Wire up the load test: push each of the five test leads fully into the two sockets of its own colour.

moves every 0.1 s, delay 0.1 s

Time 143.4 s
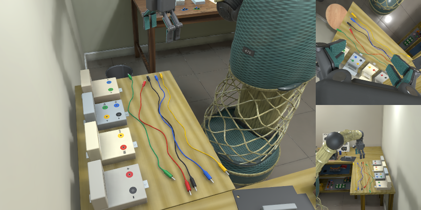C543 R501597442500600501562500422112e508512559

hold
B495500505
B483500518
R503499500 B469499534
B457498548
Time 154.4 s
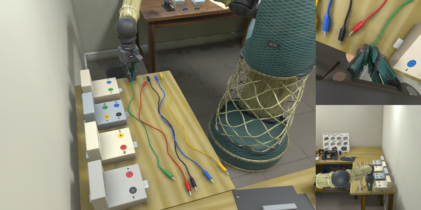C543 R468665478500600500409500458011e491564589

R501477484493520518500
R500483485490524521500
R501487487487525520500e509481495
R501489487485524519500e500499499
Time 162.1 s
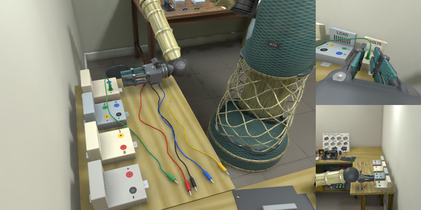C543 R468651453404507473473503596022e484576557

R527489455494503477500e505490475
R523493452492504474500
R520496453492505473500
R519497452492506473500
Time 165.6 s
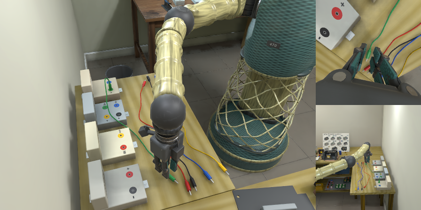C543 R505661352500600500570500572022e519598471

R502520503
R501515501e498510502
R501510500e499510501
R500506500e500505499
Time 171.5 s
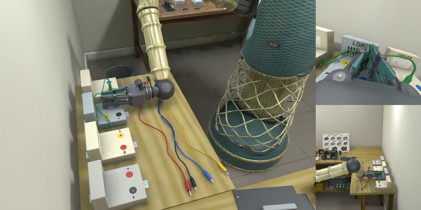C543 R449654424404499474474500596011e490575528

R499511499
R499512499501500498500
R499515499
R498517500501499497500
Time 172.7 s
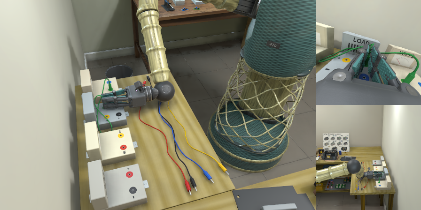C543 R449657424404500474474500596011e489577527

R500498500500500500511
hold
hold
hold
R503500500
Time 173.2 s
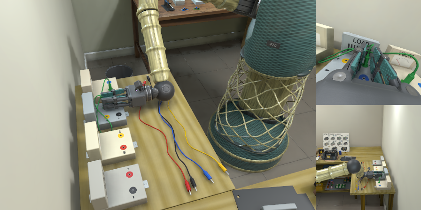C543 R449656424404500474474500596022e489576528

R507500501
R515499504500500499500
R525498507500500498500e502493501
R531493509505500492500
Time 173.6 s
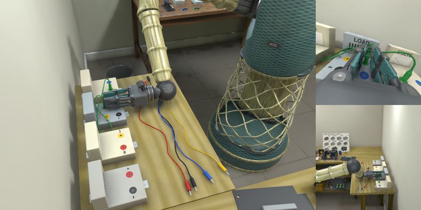C543 R453657424404501474474500596022e489576528

R531488510513499483500
R527485513519497477500
R522487516524495476500
R517490518526492477500
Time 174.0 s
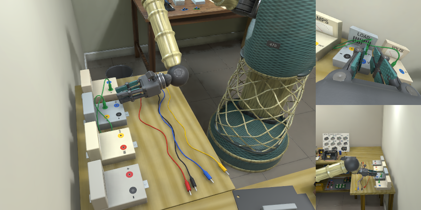C543 R465652429407526474470490595022e491566537

R514492520526490477500
R514494522525488476500
R513496523524485476500
R512497523522483476500
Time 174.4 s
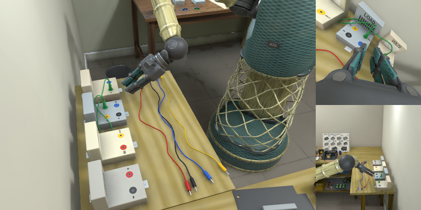C543 R472649438426564480450468581022e493554553

R512498524521482475500
R512499524519481475500
R512501523516480474500
R511503525513479474500e491522525
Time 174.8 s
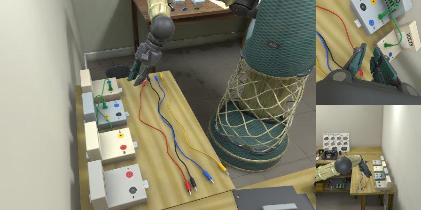C543 R478648449459591489420470552022e493553568

R511506527511479475500e490526523
R511512527508483480500
R510517522505489488500
R507516516502495494500
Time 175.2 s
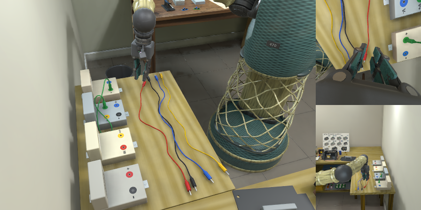C543 R482651460495600498403495523022e490563578

R504512509
R501507504
R500502500501500500500
hold
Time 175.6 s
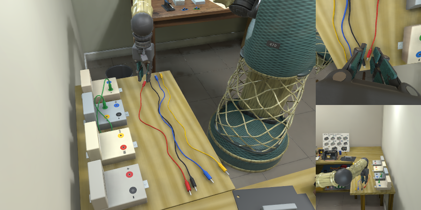C543 R484657465500600499402500519022e489566581

hold
R501500500
hold
hold
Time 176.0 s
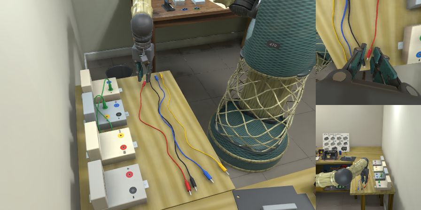C543 R484657465500600500402500519022e489566581

hold
R501500500
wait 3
R497509501500501500500
R494518502
R495523502500501500500
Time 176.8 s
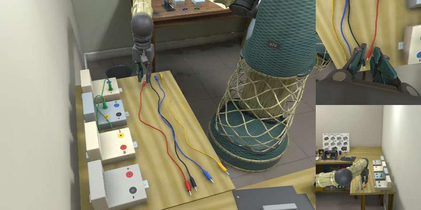C543 R484659465500600500402500519022e488567581

R497523501
R500517500
R501510500
R501505501
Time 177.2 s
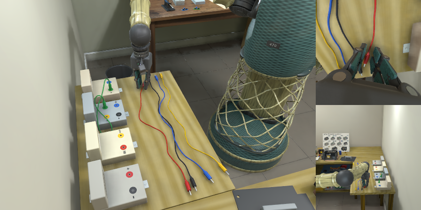C543 R482668466500600500402500520022e487570579

hold
hold
R500500500500500500490
R500500500500500500490
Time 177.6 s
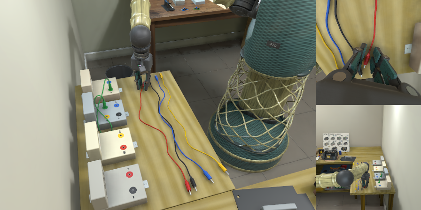C543 R482669466500600500402500520021e487570579

R501499500500500500484
R501499500
hold
hold
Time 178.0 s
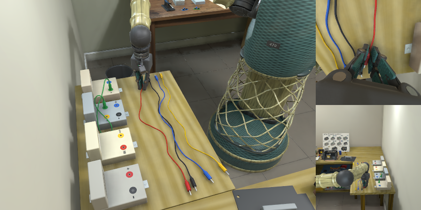C543 R482669466500600500402500520011e487570579

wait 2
R501490497
R501481492500501501500
R503474479499503503500
R505471465498505506500
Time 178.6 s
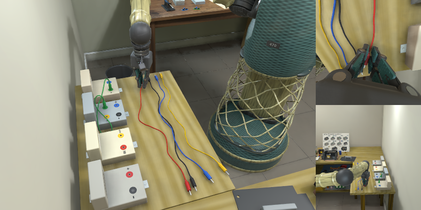C543 R482664463499600500402499521011e487568578

R505474455495509513500
R505480451492514520500e512470456
R505485451489517524500e515469453
R505488452487518525500e518470450
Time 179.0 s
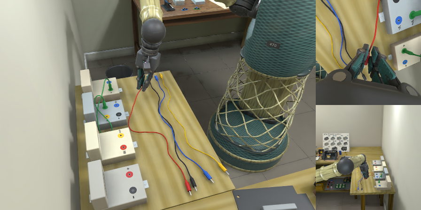C543 R484653444476597494410480538011e491557562

R505490453485517525500e520475448
R504491454483516525500
R503492454481515524500
R504493453480514523500
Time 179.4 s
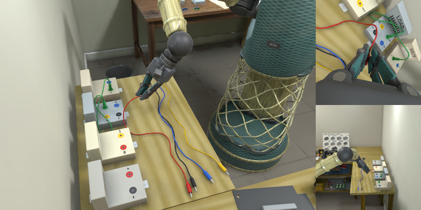C543 R486649423440579484434463566011e500546539

R504493454479513523500
R504493453477511523500
R503492453476509523500
R502492453475507523500
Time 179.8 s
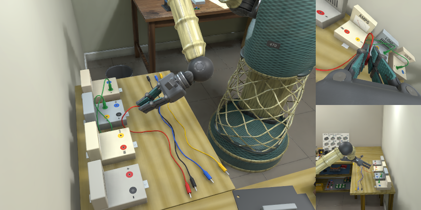C543 R487646402415547477460471587011e510546512

R500492452475505522500
R495491452476504521500
R482490458481502517500
R470492466487500512500
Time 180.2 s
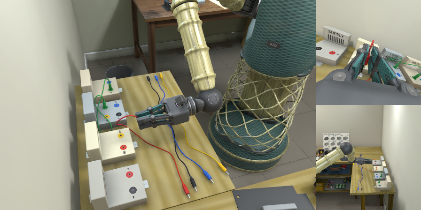C543 R485642381404510474473494596011e519557488

R469502479493499506500
R476514490
R487515497
R494510500
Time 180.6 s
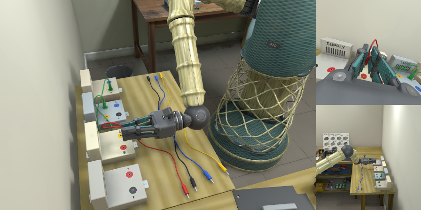C543 R474644373404500473473500596011e520567481

hold
R500501501
hold
hold
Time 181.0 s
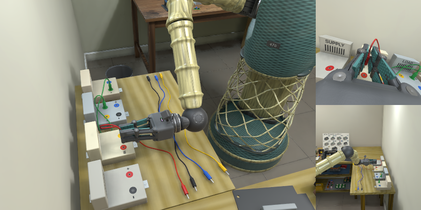C543 R473646373404500473473500596011e519569481

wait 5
R499499500
hold
hold
hold
R499505503
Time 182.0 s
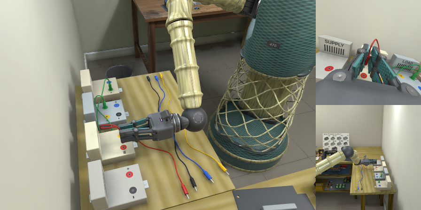C543 R473646373404500473473500596011e519569481

R498511505
R498514504
R499513502
R500510501
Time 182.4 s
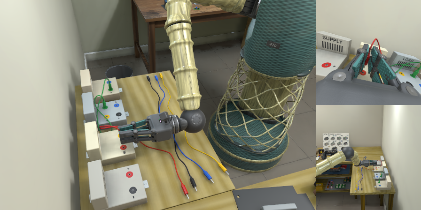C543 R472650375404500473473500596011e518571481

R500508501
R501507500
R501506500
hold
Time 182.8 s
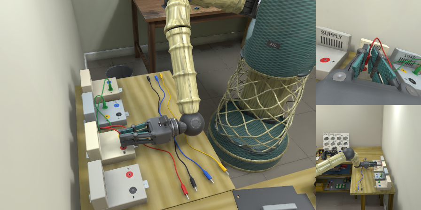C543 R472653375404500473473500596011e518573480

R500506500
hold
hold
R500501499
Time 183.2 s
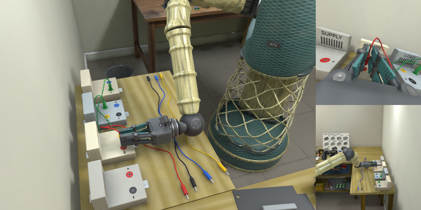C543 R472653375404499473473500596011e518574480

R500498499
hold
R500500500
R500504500
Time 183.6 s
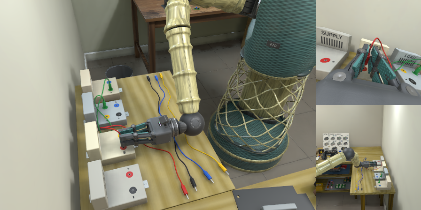C543 R472653375404500473473500596011e518573480

R500506500
R499506500
hold
hold
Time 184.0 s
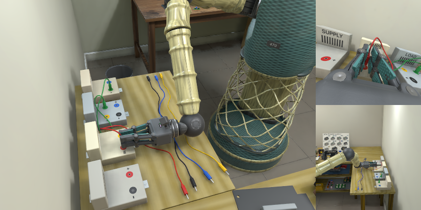C543 R472655375404500473473500596011e517574480

R500506500
R500509500
R500512500501500499500
R500512500
R499514500501500497500
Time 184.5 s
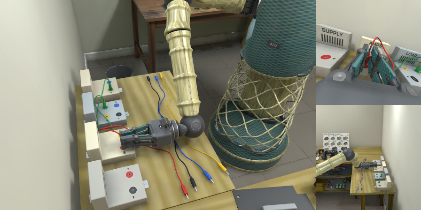C543 R472656375404500473473500596011e518575479

R499517500
R499516500e501503498
R499513500502500497500e501502498
R499510500502500497500
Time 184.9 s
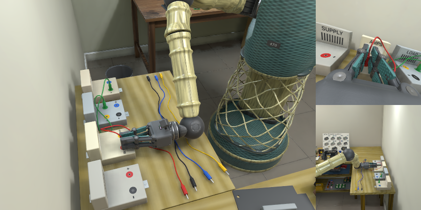C543 R472657375404500473473501596011e518576478

R500506500501500499500
R500502500
R501499500500500500500
R501498501
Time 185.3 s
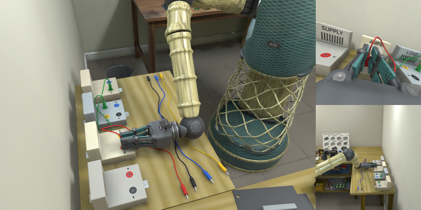C543 R472657375404500474474500596011e518576478

hold
hold
R501498500500500500511
hold
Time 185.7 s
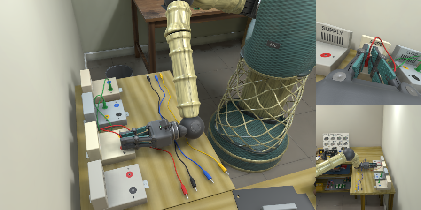C543 R472657375404500473473500596011e518576478

hold
hold
R502501501
R506500502
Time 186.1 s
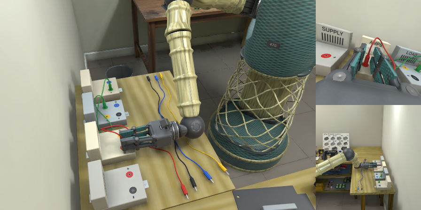C543 R473657375404500473473500596022e518575478

R515498504
R526497507501500498500
R532493508499501491500
R532485508495502480500
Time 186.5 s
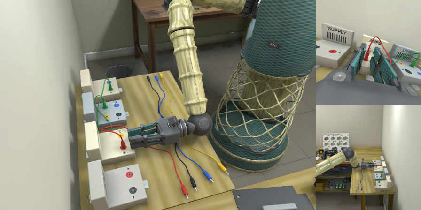C543 R481656377404503473473500596022e519573479

R530481503491503472500
R525483497487505469500e484490525
R521488489484509469500
R519492484484511470500
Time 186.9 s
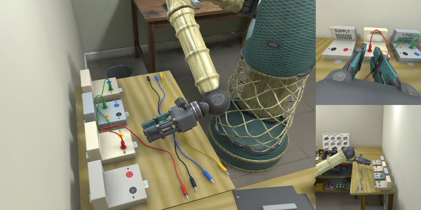C543 R494649377411538476485525596022e513566489

R518494482485513470500
R517495481486515470500
R516497479487518470500
R514498478489519471500
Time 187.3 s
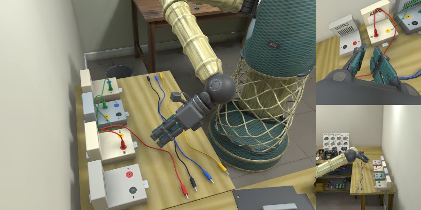C543 R502647369431570482522545587022e509572491

R514499477491520472500
R513499477493522473500
R512500477496523473500
R512502476498523474500
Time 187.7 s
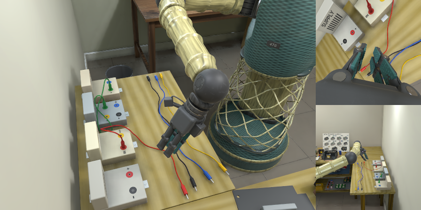C543 R507646359461592490566535567022e511581485

R511506475499524476500
R512510473501524478500
R511516474502519483500
R509521479501511491500
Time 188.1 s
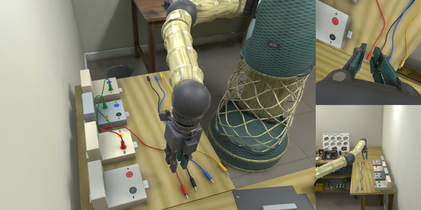C543 R513649348495600499593505537022e521592470

R505520487500505497500
R502512494
R500506498
hold
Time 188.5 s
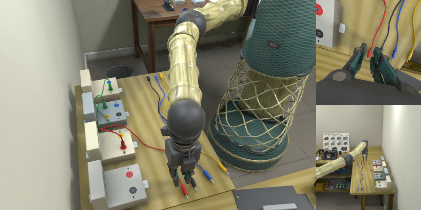C543 R514657343500600500595500530022e529599462

R500500500500500500500
hold
hold
R504505500
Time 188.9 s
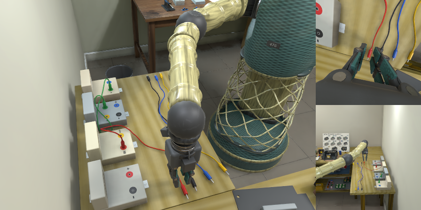C543 R514657343500600500595500530022e530599462

R506512501500499500500
R506519501
R504522500500499500500
R503519500
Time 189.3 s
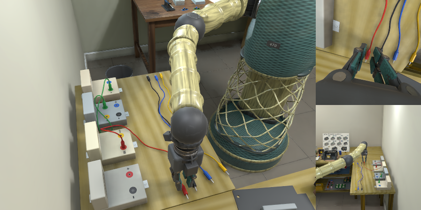C543 R517663343500600500595500531022e529601462

R502514500
R501509501
R500506500
R500503500
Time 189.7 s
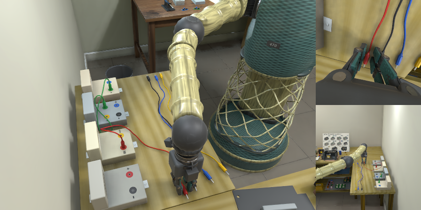C543 R517669343500600500595500532022e528604462

R500502500
hold
hold
R500501500500500500490
R500501500500500500490
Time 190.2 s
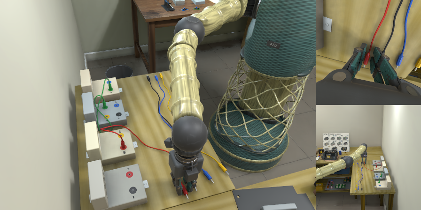C543 R517669343500600500595500532022e528605462

R500500500500500500490
R500500500500500500488
hold
hold
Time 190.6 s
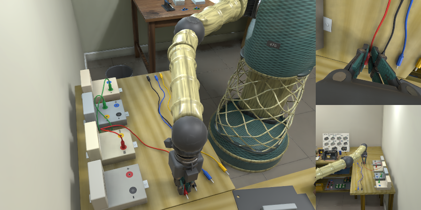C543 R517669343500600500595500532011e528605462

hold
hold
R500490501
R499479503499498501500
R497470507498492507500
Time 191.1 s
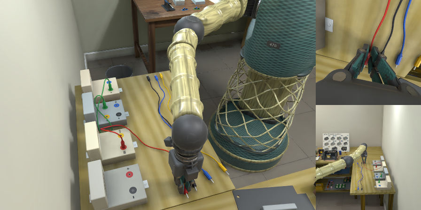C543 R517667343500600500595500532011e528604463

R493467511497486515500
R492471511498481521500
R491478511500477525500
R489483510502476527500
